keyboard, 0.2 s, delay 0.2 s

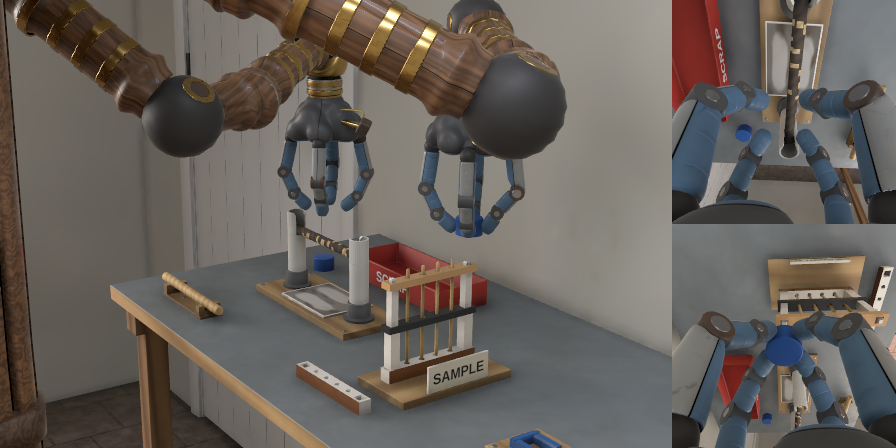R 193 448 1560, 0 100 0, -98 0 22, 32, tips 0 -24 178, 25 0 178, 0 27 178, -26 0 178. L -19 490 1842, 1 100 0, -16 1 -99, 50, tips 0 35 179, 34 0 179, 0 -34 179, -35 0 179. Base. Camera 676, 0 28 96, 100 0 0

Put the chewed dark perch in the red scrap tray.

R> w1 x15 L> f5 s2 x1
